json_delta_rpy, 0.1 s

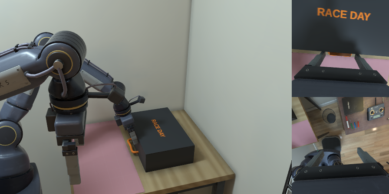R 366 -254 1255, 0 0 -100, 0 -100 0, 110. L 520 344 882, 27 4 -96, 17 -98 0, 97. Base. Camera 444 -771 1669, 10 87 -47, 99 -12 0

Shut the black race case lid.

{"right": {"position": {"x": 0.6, "y": 0.4, "z": -0.2}}, "left": {"position": {"x": -7.7, "y": -0.6, "z": 12.0}, "rotation": {"roll": -0.1, "pitch": 0.0, "yaw": 0.0}, "grip": 1.00}}
